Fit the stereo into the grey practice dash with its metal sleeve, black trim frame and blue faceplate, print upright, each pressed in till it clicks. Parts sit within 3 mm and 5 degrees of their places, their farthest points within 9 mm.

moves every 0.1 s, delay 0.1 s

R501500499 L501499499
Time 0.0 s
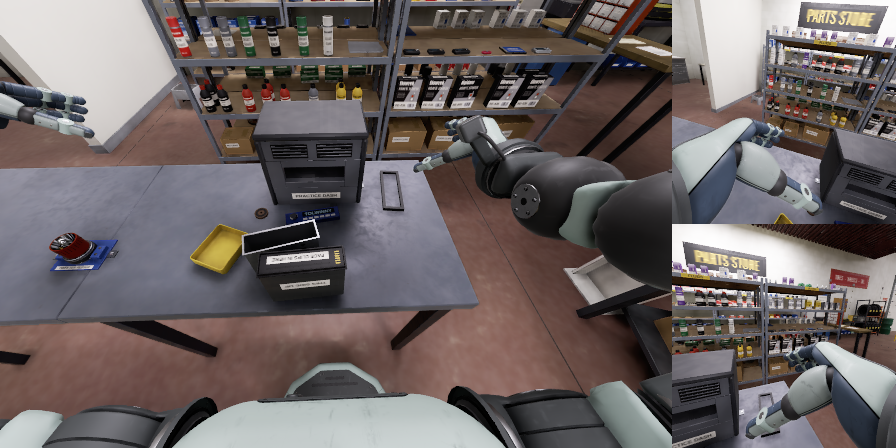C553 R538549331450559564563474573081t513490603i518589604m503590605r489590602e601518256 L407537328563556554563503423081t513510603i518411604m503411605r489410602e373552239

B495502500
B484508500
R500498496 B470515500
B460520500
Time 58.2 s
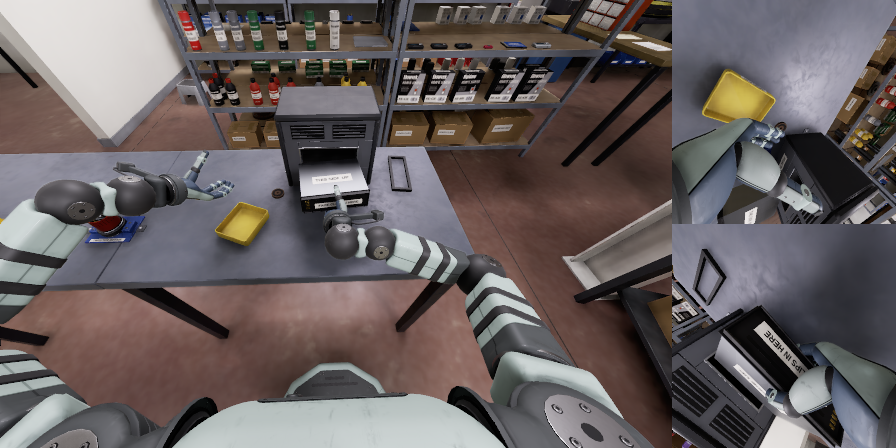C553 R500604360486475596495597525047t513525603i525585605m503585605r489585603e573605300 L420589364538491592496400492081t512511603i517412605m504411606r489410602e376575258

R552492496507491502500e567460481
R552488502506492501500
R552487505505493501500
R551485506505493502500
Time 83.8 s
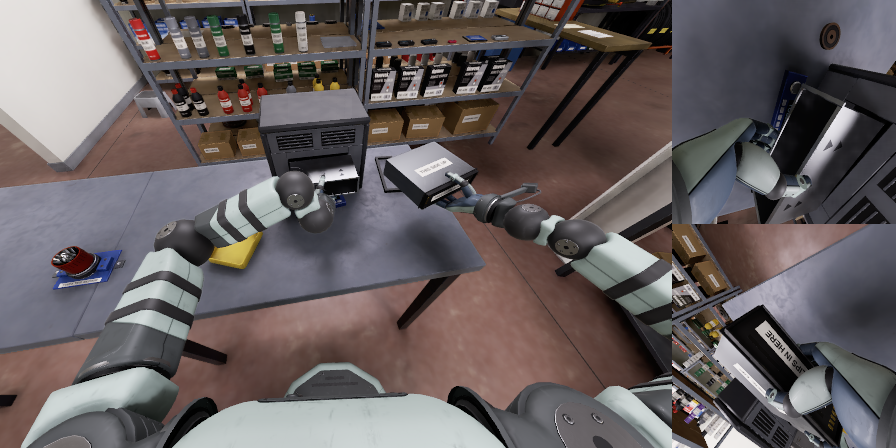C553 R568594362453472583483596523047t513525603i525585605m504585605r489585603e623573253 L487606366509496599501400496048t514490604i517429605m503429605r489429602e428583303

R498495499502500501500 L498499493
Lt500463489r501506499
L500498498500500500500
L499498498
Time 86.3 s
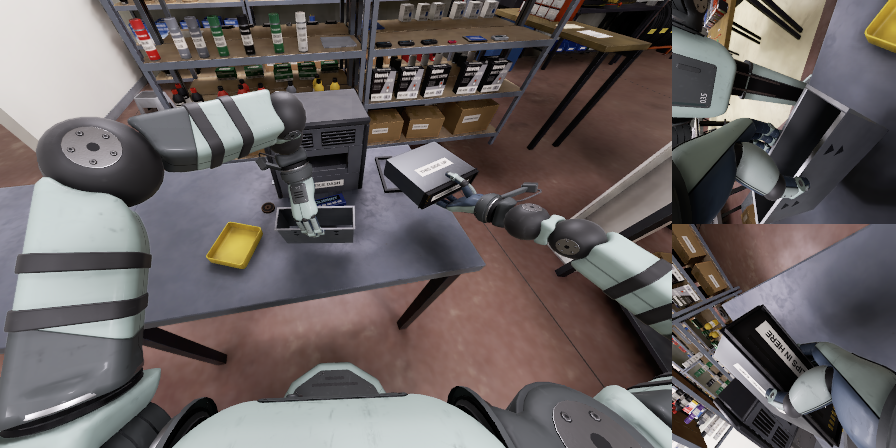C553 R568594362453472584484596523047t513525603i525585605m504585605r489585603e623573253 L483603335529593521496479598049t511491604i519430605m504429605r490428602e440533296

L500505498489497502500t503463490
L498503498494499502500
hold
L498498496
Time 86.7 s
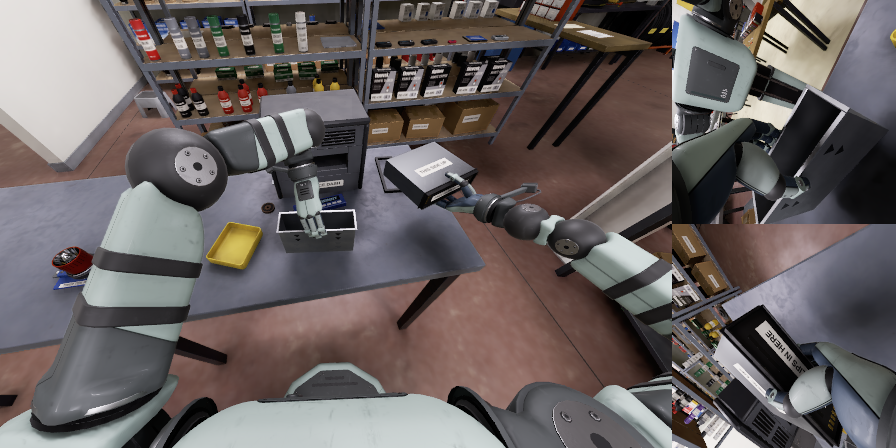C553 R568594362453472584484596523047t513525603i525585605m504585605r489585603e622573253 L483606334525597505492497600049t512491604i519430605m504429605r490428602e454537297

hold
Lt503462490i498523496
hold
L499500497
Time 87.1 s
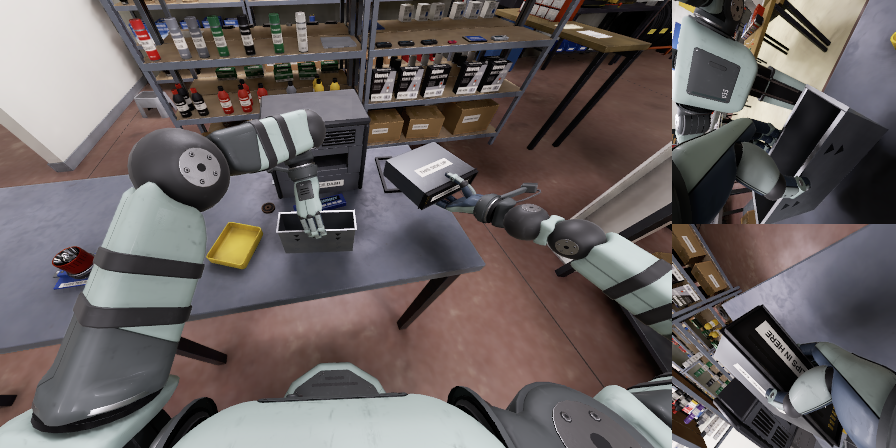C553 R568594362453472584484596523047t513525603i525585605m504585605r489585603e623573253 L483606334524597504493497600049t512491604i518430605m504429605r490428602e454537298

L498500497
hold
L498499497
hold
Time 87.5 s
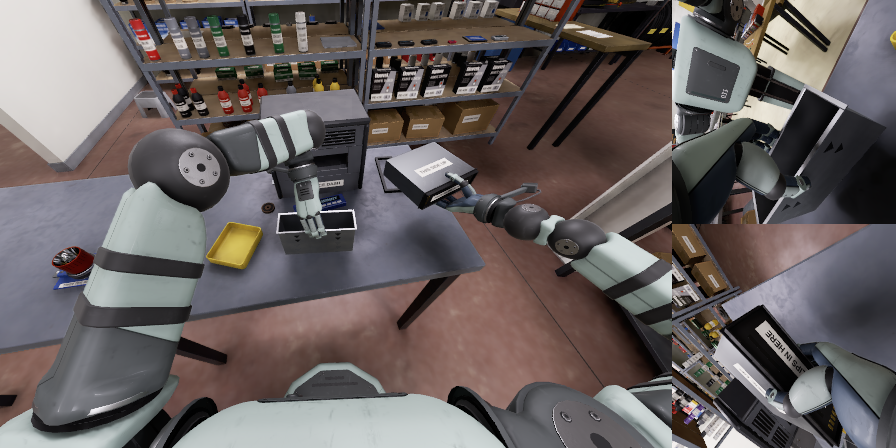C553 R568594362453472584484596523047t513525603i525585605m504585605r489585603e623573253 L483606334524597504492497600049t513491604i517430605m503429605r490429602e454537298

hold
L499504497500499499500
L499510497
L498512497499499500500
L498511498499499500500
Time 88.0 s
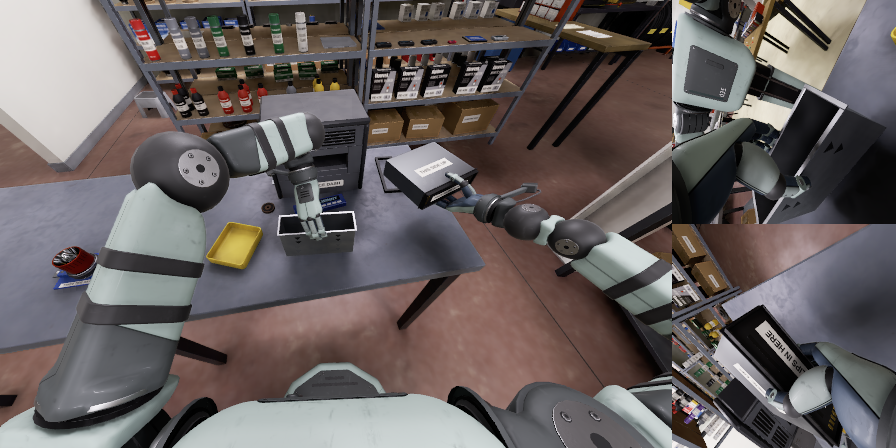C553 R568594362453472584484596523047t513525603i525585605m504585605r489585603e623573253 L483609334525597504492498600049t513491604i517430605m503429605r490429602e453539299

L499510497
L499508497
L498507497
L498505497
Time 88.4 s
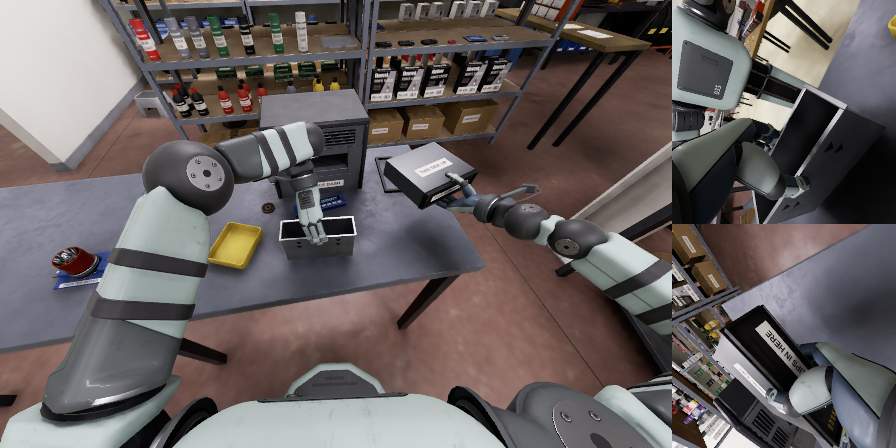C553 R568594362453472584484596523047t513525603i525585605m504585605r489585603e623573253 L483614335525597503491499600049t513491604i517430605m503429605r490429602e453542300

L499504497
L499503497
hold
L498503497
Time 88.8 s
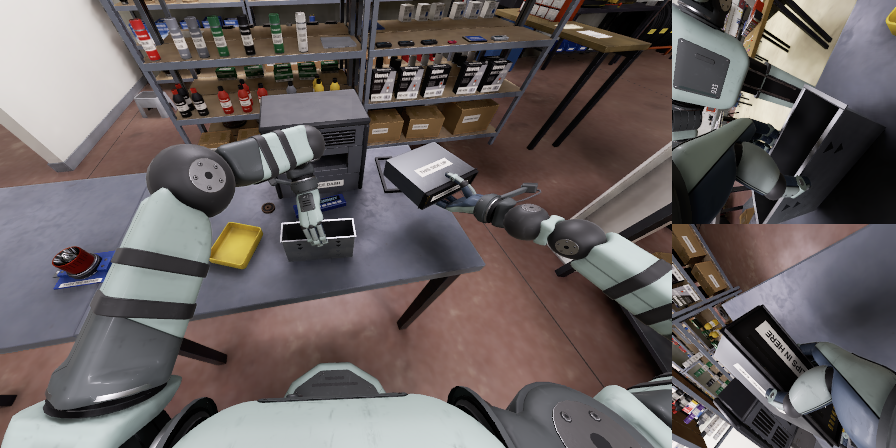C553 R568594362453472584484596523047t513525603i525585605m504585605r489585603e623573253 L484615335525597504491499600048t513491604i517430605m503429605r489429602e453544301

hold
hold
L499499497
hold
L499499497
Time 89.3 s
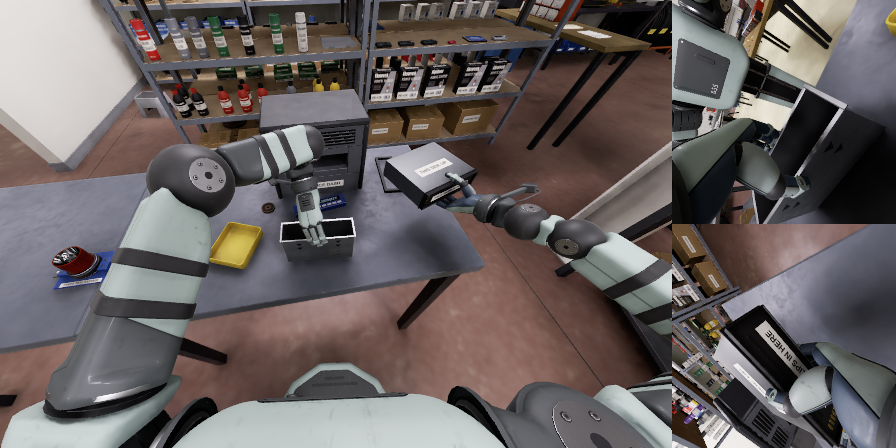C553 R568594362453472584484596523047t513525603i525585605m504585605r489585603e623573253 L483615335525597503491499600049t513491604i517430605m503429605r489429602e453544301

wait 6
Lt500480497i500512499m500507499r500503500
Lt499500500i500501500m500501500r500501500
Lt500501500i500499500m500499500r500499500
hold
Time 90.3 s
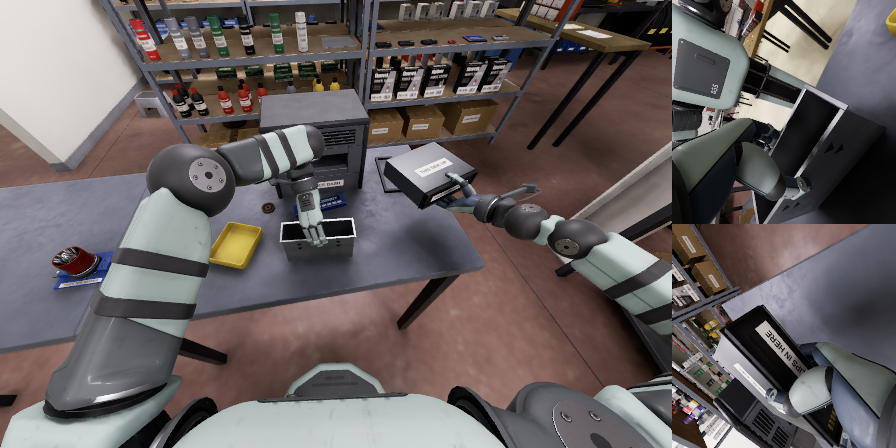C553 R568594362453472584484596523047t513525603i525585605m504585605r489585603e623573253 L483615335525597503491499600052t513493604i517429605m503429605r489429602e453543301

Lt500499500i500499500m500499500r500498500
Lt500499500i500499500m500499500
Lt500504500i500495500m500495500r500495500
Lt500509500i500492500m500492500r500492500
Lt500511500i500490500m500490500r500490500
Lt500510500i500492500m500490500r500491500
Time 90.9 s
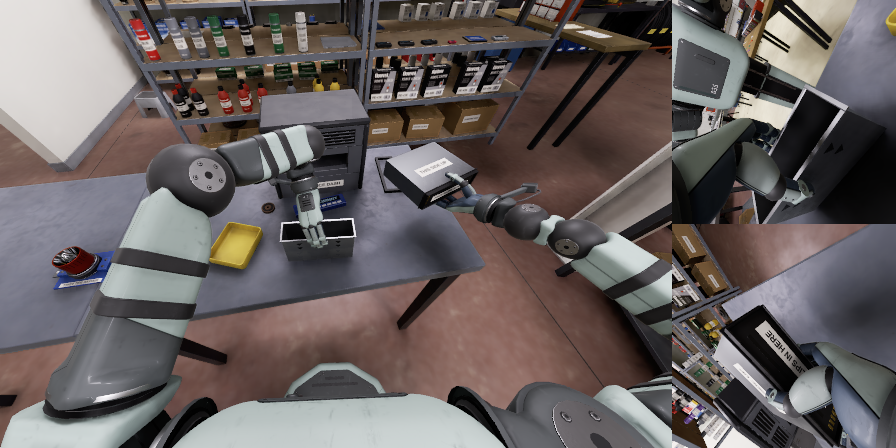C553 R568594362453472584484596523047t513525603i525585605m504585605r489585603e623573253 L483615335525597503491499600065t513499604i517421605m503422606r489421602e453543301

Lt500508499i500491499m500490500r500493500
Lt500506499r500494500
hold
hold
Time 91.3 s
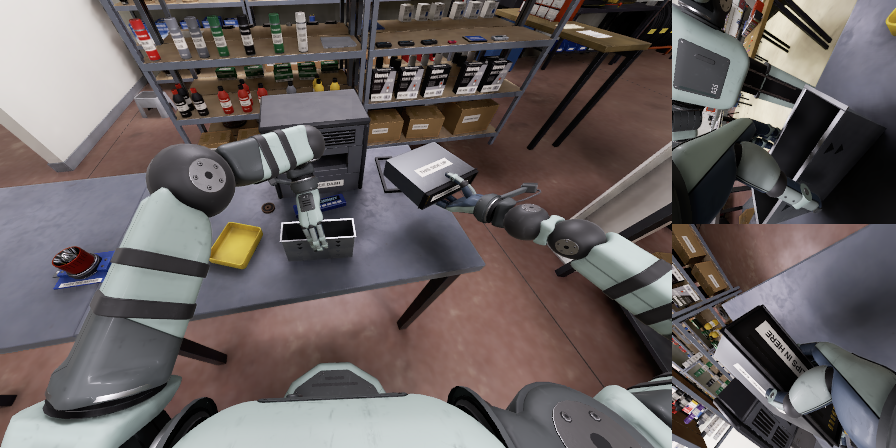C553 R568594362453472584484596523047t513525603i525585605m504585605r489585603e623573253 L483615335525597503491499600081t513510603i517412605m503410606r489411602e453543301

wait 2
L499495497
L499486497
L498478497
L498472497
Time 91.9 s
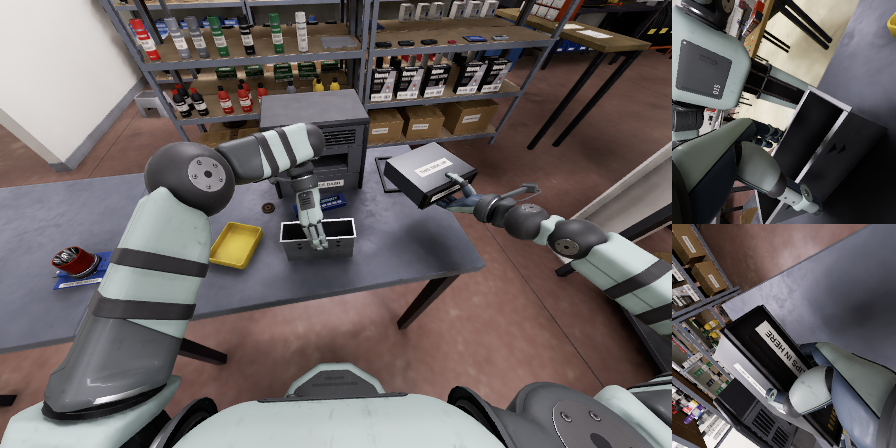C553 R568594362453472584484596523047t513525603i525585605m504585605r489585603e623573253 L484613335525597503491499600081t513511603i517412605m503410606r489410602e453542300

L499472496
L499476497
L498484497
hold
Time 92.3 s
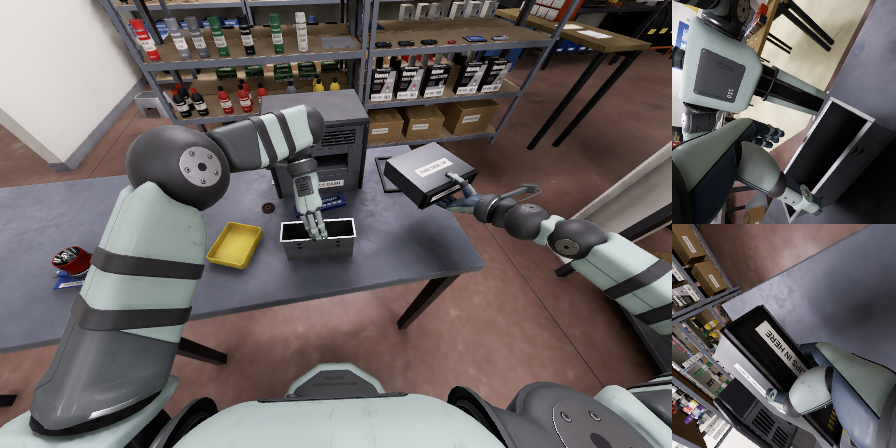C553 R568594362453472584484596523047t513525603i525585605m504585605r489585603e623573253 L484602335525597504491499600081t513511603i517412605m503410606r489410602e455535297

hold
hold
hold
L497496495504506497500
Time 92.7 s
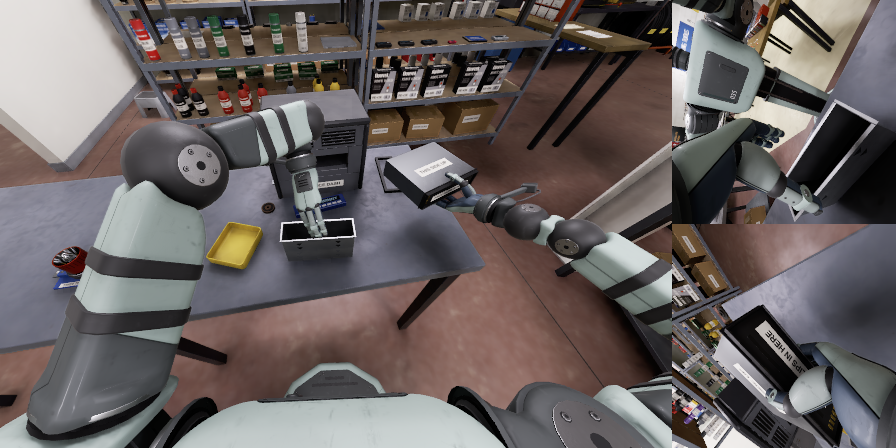C553 R568594362453472584484596523047t513525603i525585605m504585605r489585603e623573253 L483600334525597503491499600081t513511603i517412605m503410606r489410602e456534296

L495494492509512494500
L493492490513518491500
L492491489515522490500
L492491488517524491500
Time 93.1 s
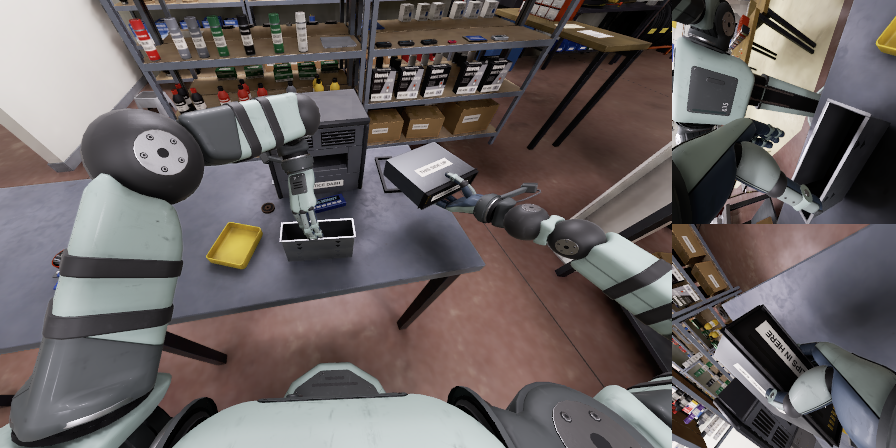C553 R568594362453472584484596523047t513525603i525585605m504585605r489585603e622573253 L482598333533594510507487599081t513511603i517412605m503410606r489410602e449530294

L492493489518525492500
L492493490519526493500
L493493490518527494500
L494493491518528496500
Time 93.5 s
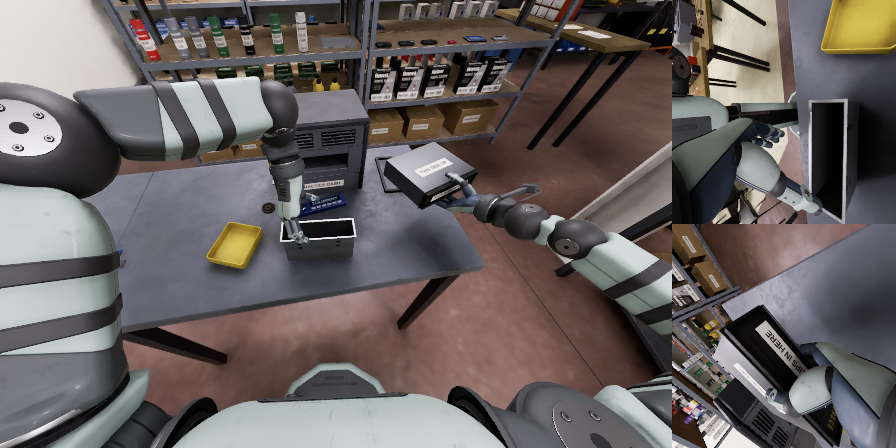C553 R568594362453472584484596523047t513525603i525585605m504585605r489585603e623573253 L480595329550585518538460583081t513511603i517412605m503410606r489410602e434523288

L494494493517528497500
L494494495516528499500
L495495497515528501500
L496497499514529502500e506487486
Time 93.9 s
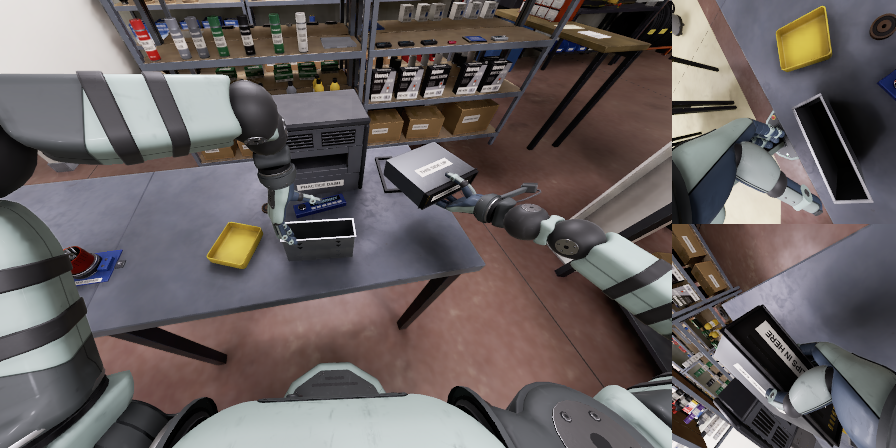C553 R568594362453472584484596523047t513525603i525585605m504585605r489585603e623573253 L479592327561578515565440547081t513511603i517412605m503410606r489410602e428517281

L498499500513530503500
L499500502513530505500
L500500503512530506500
L501501503511530507500
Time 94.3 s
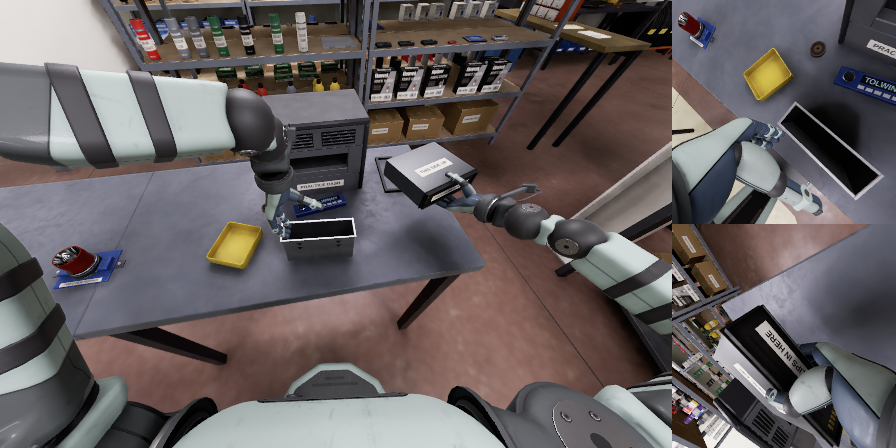C553 R568594362453472584484596523047t513525603i525585605m504585605r489585603e623573253 L478592328561579503579439502081t513511603i517412605m503410606r489410602e431511275

L503501504510530509500
L505501505510530510500
L506502506509530511500
L507503506509530512500
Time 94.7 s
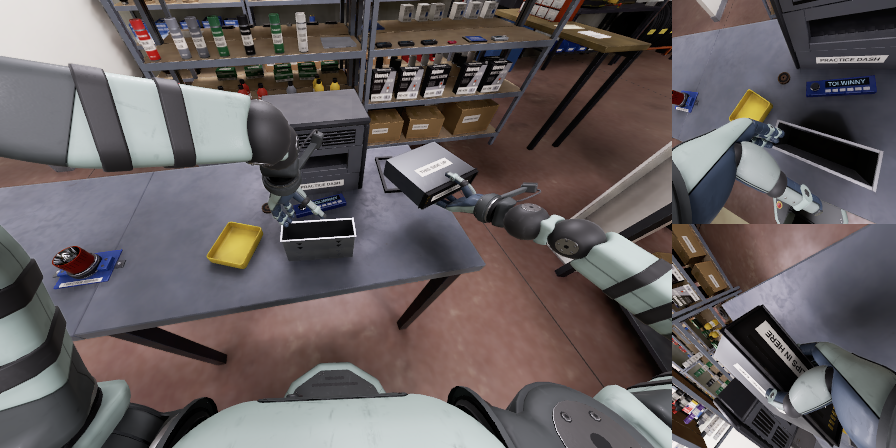C553 R568594362453472584484596523047t513525603i525585605m504585605r489585603e623573253 L480593330549587490577452458081t513511603i517412605m503410606r489410602e438508273

L508504506509529513500
L509505505508528514500
L510505504508528515500
L510506503507527516500
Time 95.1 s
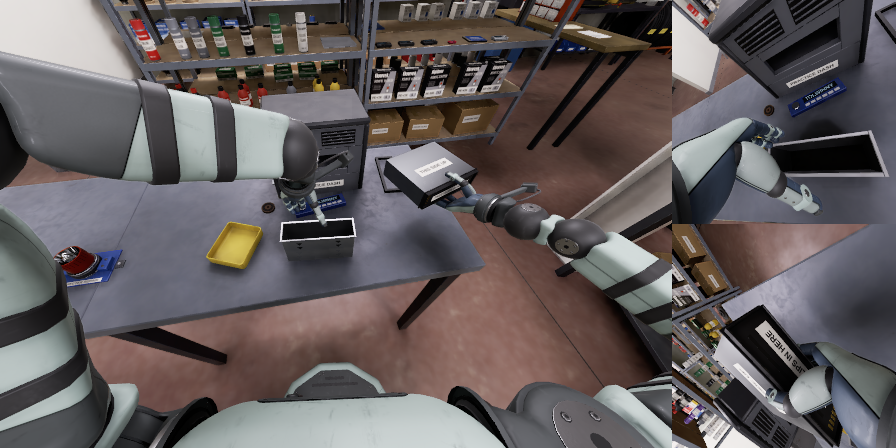C553 R568594362453472584484596523047t513525603i525585605m504585605r489585603e623573253 L482596333525596485558473423081t513511603i517412605m503410606r489410602e449507271

L509509501506526516500
L506511500505523514500e516507506
L503511498504520513500e509508510
L501510497502516510500e505508511
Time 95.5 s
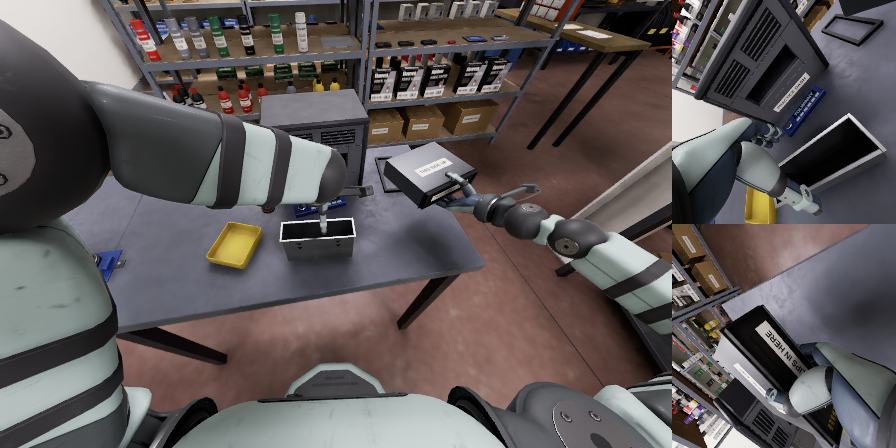C553 R568594362453472584484596523047t513525603i525585605m504585605r489585603e622573254 L486600335497599489528490404081t513511603i517412605m503410606r489410602e458509271

L500508497501512507500e502507510
L500505497500507504500e501505508
hold
hold
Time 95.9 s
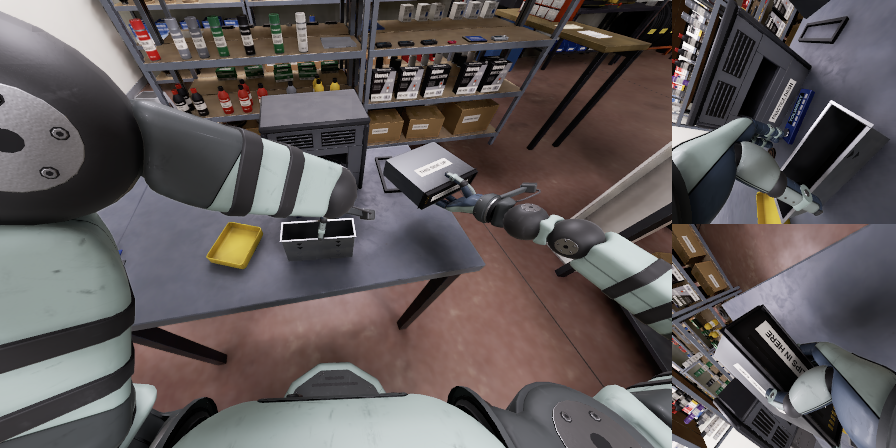C553 R568594362453472584484596523047t513525603i525585605m504585605r489585603e623573253 L486604335483598492510494401081t513511603i517412605m503410606r489410602e459511274

hold
L498509497t500493502i500504501m500504500r500503500
L497519497i500505501m500505500r500505500
L498524497
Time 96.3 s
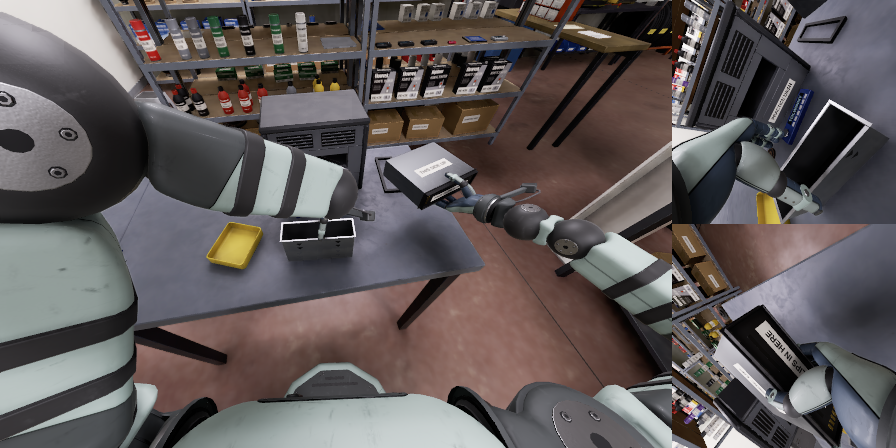C553 R568594362453472584484596523047t513525603i525585605m504585605r489585603e622573254 L486605335483598492510494401081t513510604i517414605m503411606r489411603e460512275

L498523498t500498500m500504500r500504500
L498520498t500491502i500498500m500501500
L499515497t500485502i500502500m500503500r500503500
L499508497t500484501i500504500m500503500r500500499
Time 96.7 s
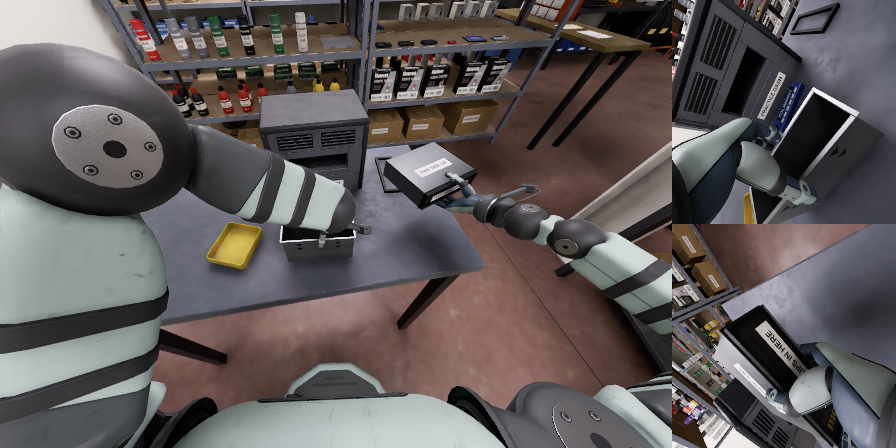C553 R568594362453472584484596523047t513525603i525585605m504585605r489585603e622573253 L486615335483598492510494401072t513502605i517420607m503416606r489417603e462516279

Li500506501r500502500
Lt501490499i500508501m500503500r500502500
Lt501491499m500504500r500504500
L498500498t501490499i500512500m500505500r500504500
